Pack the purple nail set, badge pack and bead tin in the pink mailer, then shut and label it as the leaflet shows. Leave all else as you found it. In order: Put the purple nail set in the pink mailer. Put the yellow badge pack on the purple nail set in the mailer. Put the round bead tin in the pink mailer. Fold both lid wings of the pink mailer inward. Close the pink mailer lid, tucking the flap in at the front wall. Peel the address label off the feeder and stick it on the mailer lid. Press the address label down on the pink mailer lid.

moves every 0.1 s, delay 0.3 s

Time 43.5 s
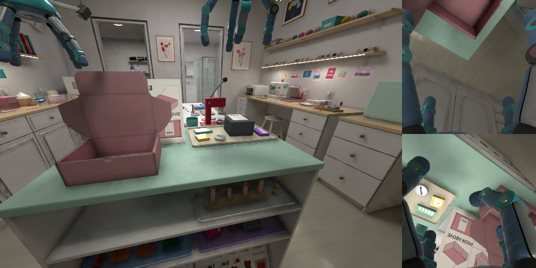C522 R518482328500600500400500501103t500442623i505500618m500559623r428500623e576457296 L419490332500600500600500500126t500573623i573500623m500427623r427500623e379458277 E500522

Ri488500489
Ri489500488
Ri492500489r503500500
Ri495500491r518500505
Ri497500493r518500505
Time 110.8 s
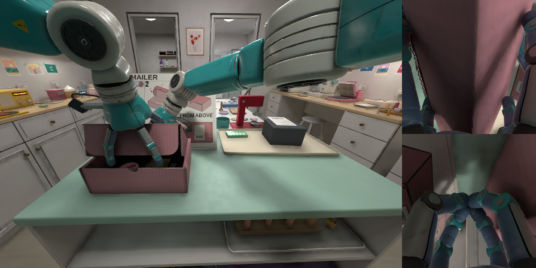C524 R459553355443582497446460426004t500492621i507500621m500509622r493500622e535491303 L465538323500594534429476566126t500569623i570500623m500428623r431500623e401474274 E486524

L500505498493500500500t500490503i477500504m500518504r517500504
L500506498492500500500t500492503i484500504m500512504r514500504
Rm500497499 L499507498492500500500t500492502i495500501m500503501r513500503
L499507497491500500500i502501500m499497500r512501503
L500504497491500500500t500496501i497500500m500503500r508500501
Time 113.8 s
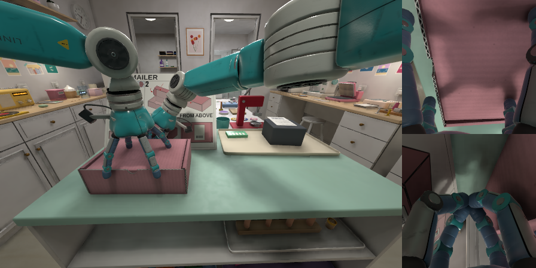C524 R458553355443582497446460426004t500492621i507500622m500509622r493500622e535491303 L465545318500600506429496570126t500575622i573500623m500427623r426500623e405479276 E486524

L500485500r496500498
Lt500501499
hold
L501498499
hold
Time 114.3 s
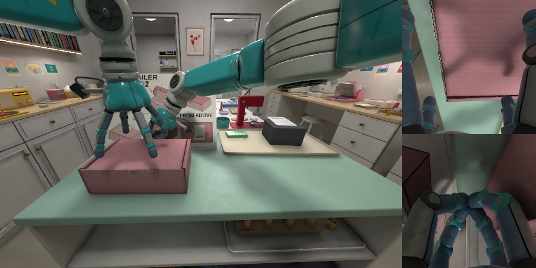C524 R458553355443582497446460426004t500492621i507500622m500509622r493500622e535491303 L465533319500600505429496570126t500572624i573500623m500427623r429500624e405472276 E486524

hold
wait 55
R512486501t500501500i499500499m500499499r502500499
R524473502501499499500t500495501i506500501m500505501r495500501
R534470502502497496500t500488501i513500501m500512501r488500501e546477520
R538471500502496494500t500487501i514500501m500514501r486500501e542474515
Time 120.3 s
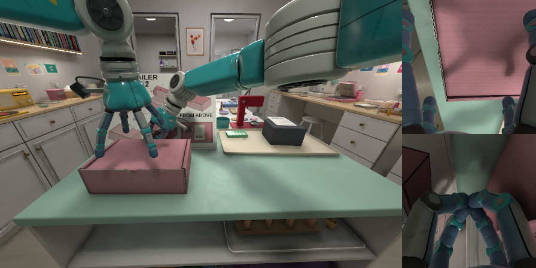C524 R459553354443582497446460426004t500492621i507500622m500509622r493500622e536491303 L465533319500600505429496570126t500572623i573500623m500427623r427500623e405472276 E486524

R541472499503495493500i511500501m500511501r489500501e540474512
R544474499504493492500i505500501m500506501e538476508
R544478498504492491500t500499500m500501500r498500500e534478504
R542482497504492490500t500501500e529481502
R539486496504492490500i499500500m500499500e525480500
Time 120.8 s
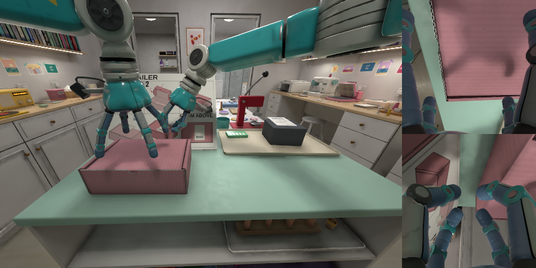C524 R478538356451587498448468421029t500479623i521500623m500521623r480500623e559480313 L465533319500600505429496570126t500572623i573500623m500427623r427500623e405472276 E486524

R538491496503491489500m500499500
R539491497503490488500r501500500
R542493498503489487500m500499500
R544492500503489487500
R545493501503489487500t500501500i499500500m500499500
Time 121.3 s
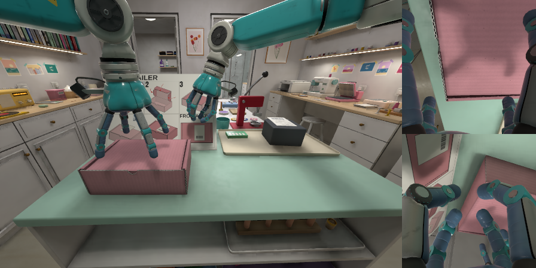C524 R501531355469595498457484411029t500479623i521500623m500521623r479500623e575469314 L465533319500600505429496570126t500572623i573500623m500427623r427500623e405472276 E486524

R545494502503488486500e515487496
R544494502503488486500e515486495
R532495501502492490500e512492496
R515497500e504497499
hold
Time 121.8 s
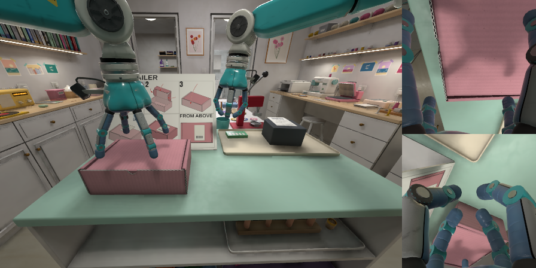C524 R525528355494600499475498403027t500480623i520500623m500520623r480500623e585463312 L465533319500600505429496570126t500572623i573500623m500427623r427500623e405472276 E486524

R499498500500500500500t500500501
hold
B500500498
B500500493
B499500485
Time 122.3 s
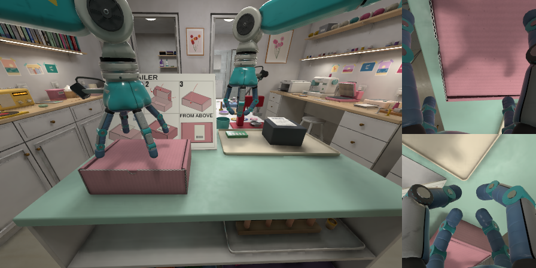C524 R532527356500600500480500402027t500480623i520500623m500520623r480500623e588460311 L465533319500600505429496570126t500572623i573500623m500427623r427500623e405472276 E486524

B499500476
R502498498 B499499470
B499498464
B499497457
R501499499 L501499500 B498495451
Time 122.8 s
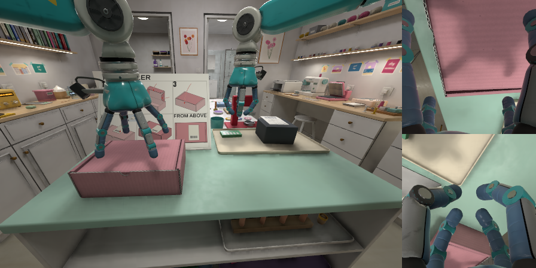C524 R532527356500600500480500402026t500480623i520500623m500520623r480500623e587460312 L465533319500600505429496570126t500572623i573500623m500427623r427500623e404472275 E486524

B498493446
B498491440
L501499500 B498489436
B497487431
R501498500 B497485427
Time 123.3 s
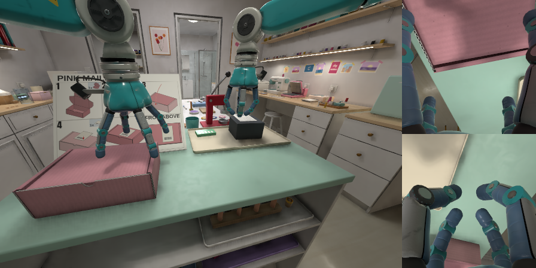C524 R532527356500600500480500402026t500480623i520500623m500520623r480500623e586460313 L465533319500600505429496570126t500572623i573500623m500427623r427500623e404472274 E486524

R501498499 B497482423
L501499500 B498479420
B498476417
B499474416
B500471414
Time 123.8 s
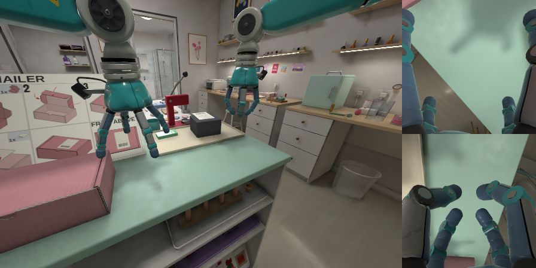C524 R532527356500600500480500402026t500480623i520500623m500520623r480500623e586460313 L465533319500600505429496570126t500572623i573500623m500427623r427500623e404472274 E486524

R501499500 L501499500 B502468412
B503465419
B502462431
R498498499 B502458440
B501456433
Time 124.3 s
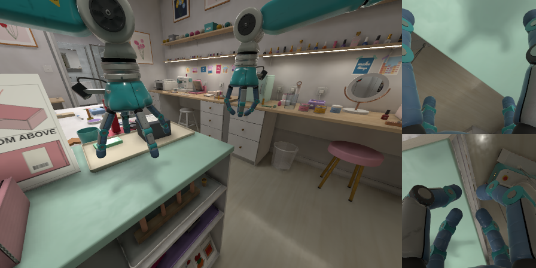C524 R533527356500600500479500402026t500480623i520500623m500520623r480500623e588460311 L465533319500600505429496570126t500572623i573500623m500427623r427500623e406472276 E486524

B502454436
B502450446
B501448453
B501445462
B500443464
